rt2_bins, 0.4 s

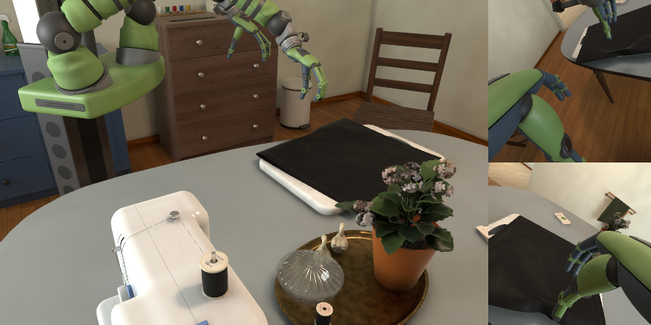R 780 -26 176, 15 -12 -98, 74 -65 19, 61, tips 15 3 145, 23 79 144, 6 78 144. L 509 192 226, 0 0 -100, -100 0 0, 118, tips 15 27 141, 23 -110 144, 6 -110 144. Camera 908 -1210 595, -24 84 -49, 96 28 0

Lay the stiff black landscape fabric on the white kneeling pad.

0 122 134 140 128 128 128 124 128 128 128 128 128 128 128 128 128 128 128 128 128 128 128 0 128 128 128 128 128 128 128 128 128
